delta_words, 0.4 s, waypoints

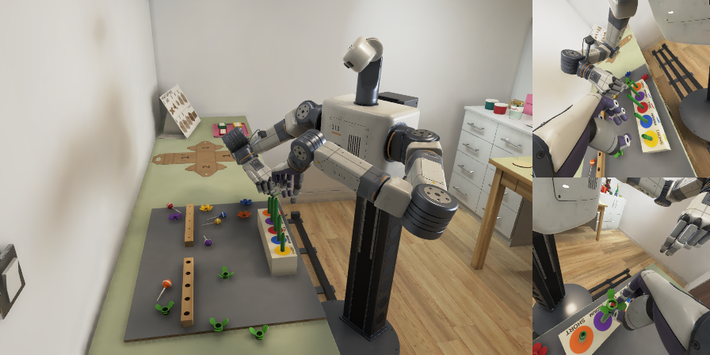R 21 608 1226, 25 96 14, 61 -4 -79, 3, tips 16 33 124, 16 57 125, 6 44 67, -9 41 60, -21 40 54. L 76 528 1047, -3 100 1, 41 2 -91, 23, tips 15 -28 125, 24 -66 125, 6 -66 125, -10 -40 66, -21 -39 59. Base. Camera 806, 0 41 91, 100 -1 0

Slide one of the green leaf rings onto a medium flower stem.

R left 2 down 8 near 4 tipaway 2 tipright 4 close 3t500504499i500497499m500500500r500500500l500500500 L right 0 tipaway 0 open 1t500500500m500500501r500500500l500500500 B500500500
